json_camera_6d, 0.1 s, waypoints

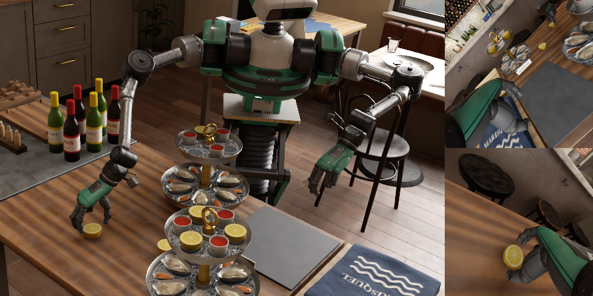R -384 226 1680, -9 88 47, -83 20 -52, 66, tips 15 7 125, 24 87 126, 7 87 126, -10 40 66, -21 39 59. L 292 114 1653, -9 88 47, 75 -25 61, 50, tips 15 -14 125, 24 -79 125, 6 -79 125, -10 -40 66, -21 -39 60. Base. Camera 1061, 9 -88 -46
{"right": {"position": [-0.384, 0.226, 1.680], "rotation": [0.553, 0.434, -0.711, -0.828, 0.196, -0.525], "gripper": 0.066, "thumb": [0.015, 0.007, 0.125], "index": [0.024, 0.087, 0.126], "middle": [0.007, 0.087, 0.126], "ring": [-0.010, 0.040, 0.066], "little": [-0.021, 0.039, 0.059]}, "left": {"position": [0.292, 0.114, 1.653], "rotation": [-0.651, -0.410, 0.639, 0.754, -0.250, 0.607], "gripper": 0.050, "thumb": [0.015, -0.014, 0.125], "index": [0.024, -0.079, 0.125], "middle": [0.006, -0.079, 0.125], "ring": [-0.010, -0.040, 0.066], "little": [-0.021, -0.039, 0.060]}, "base": [0.000, 0.000, 0.000]}

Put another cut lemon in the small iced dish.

{"right": {"position": [-0.385, 0.240, 1.687], "rotation": [0.546, 0.438, -0.714, -0.832, 0.184, -0.523], "gripper": 0.066, "thumb": [0.015, 0.006, 0.125], "index": [0.024, 0.087, 0.126], "middle": [0.007, 0.088, 0.126], "ring": [-0.010, 0.040, 0.066], "little": [-0.021, 0.039, 0.058]}, "left": {"position": [0.292, 0.114, 1.653], "rotation": [-0.657, -0.411, 0.632, 0.748, -0.252, 0.614], "gripper": 0.051, "thumb": [0.015, -0.014, 0.124], "index": [0.024, -0.079, 0.126], "middle": [0.006, -0.078, 0.125], "ring": [-0.010, -0.040, 0.065], "little": [-0.021, -0.039, 0.060]}, "base": [0.000, 0.000, 0.000]}
